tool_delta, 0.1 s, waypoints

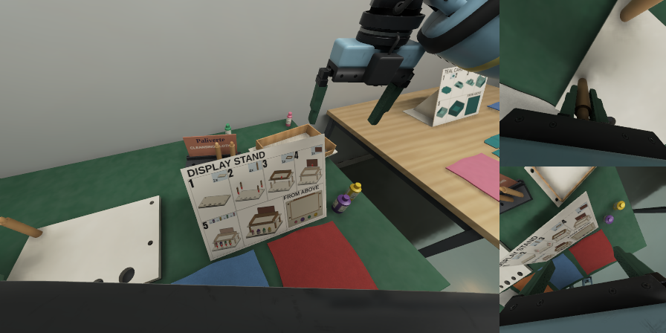R 185 177 292, 0 100 0, 100 0 -2, 110. L -631 483 59, 0 100 0, 79 0 61, 22. Base. Camera 1371, 0 74 67, 100 0 0

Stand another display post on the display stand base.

R501498499500500500500 L500500512499500500478 B500500500
